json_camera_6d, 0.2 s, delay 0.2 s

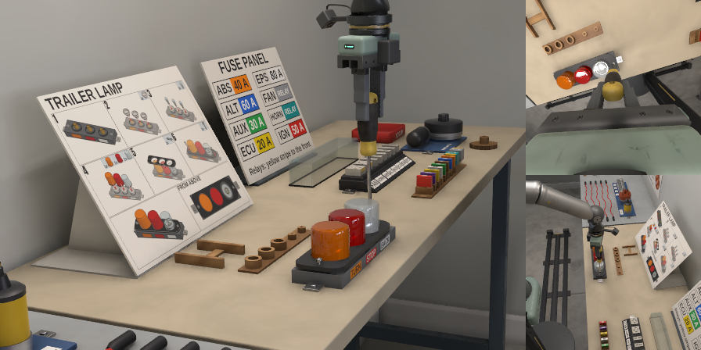R 169 -101 1340, 3 97 23, 63 -19 75, 31. Camera 425, -4 -97 -23
{"arm": {"position": [0.169, -0.101, 1.340], "rotation": [-0.772, -0.120, 0.624, 0.635, -0.195, 0.748], "gripper": 0.031}}

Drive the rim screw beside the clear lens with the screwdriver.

{"arm": {"position": [0.169, -0.101, 1.340], "rotation": [-0.987, 0.067, -0.146, -0.158, -0.224, 0.962], "gripper": 0.023}}
